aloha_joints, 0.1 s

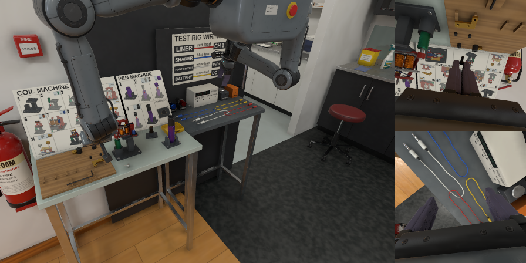R joints -10 5 -11 120 31 -99 95, 391 -218 1098, 19 8 -98, 91 -40 14, 94. L joints -49 80 -39 95 47 0 73, 225 545 1013, 76 -2 -65, 5 100 3, 7. Torso joints 711. Base. Camera -601 650 1523, 70 -50 -51, -56 -83 5
[-0.855, 1.390, -0.678, 1.652, 0.819, -0.008, 1.273, 0.08, -0.178, 0.079, -0.192, 2.095, 0.538, -1.727, 1.659, 1.00, 0.711, 0.000, 0.000, 0.000]

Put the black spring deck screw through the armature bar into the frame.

[-0.824, 1.224, -0.680, 1.690, 0.990, 0.062, 1.104, 0.00, -0.177, 0.080, -0.192, 2.095, 0.538, -1.727, 1.659, 1.00, 0.711, 0.000, 0.000, 0.000]
